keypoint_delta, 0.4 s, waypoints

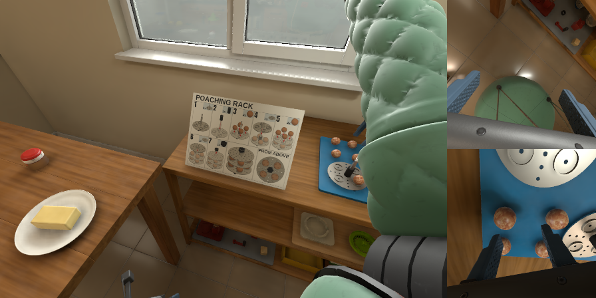R 587 552 663, -28 96 -2, 5 -1 -100, 54. L -200 746 131, 12 93 35, 97 -18 14, 110. Base. Camera 1438, 0 68 73, 100 0 0

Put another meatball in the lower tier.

R500511525494500492511501494 L500500500500500500500500500 B500500500
